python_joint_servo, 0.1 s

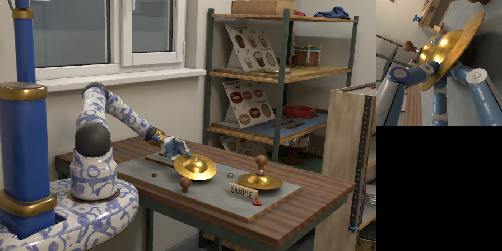R joints -55 71 -47 87 -24 82 -52, 485 -22 943, -18 -97 -14, 2 14 -99, 0, tips 0 -8 146, 4 5 145, -5 4 145. Torso joints 524. Base. Camera -712 -1019 1433, 75 62 -23, 65 -76 3
arm.servo_j([-0.967, 1.240, -0.815, 1.515, -0.412, 1.434, -0.906])
arm.gripper.move(0.000)
arm.move_thumb(0.000, -0.008, 0.146)
arm.move_index(0.004, 0.005, 0.145)
arm.move_middle(-0.005, 0.004, 0.145)
torso.move(0.524)
base.move(0.000, 0.000, 0.000)

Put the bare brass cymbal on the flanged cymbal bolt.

arm.servo_j([-0.964, 1.255, -0.811, 1.507, -0.412, 1.438, -0.902])
arm.gripper.move(0.041)
arm.move_thumb(0.000, 0.022, 0.125)
arm.move_index(-0.027, -0.016, 0.113)
arm.move_middle(0.028, -0.016, 0.112)
